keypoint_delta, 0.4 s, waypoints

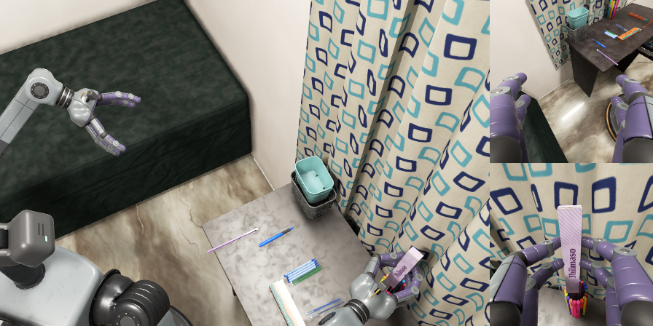R 359 1166 427, 73 22 64, 65 4 -76, 27, tips 22 -23 175, 22 23 175, -22 23 176, -22 -23 175. L -416 1152 896, 77 63 -6, -17 12 -98, 151, tips 22 88 176, 22 -88 176, -22 -88 176, -22 88 176. Camera 1450, -3 84 54, 100 4 0

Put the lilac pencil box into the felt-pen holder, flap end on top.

R502505490506491494488487519t500509497i500486495m500485495r500514495 L500500500
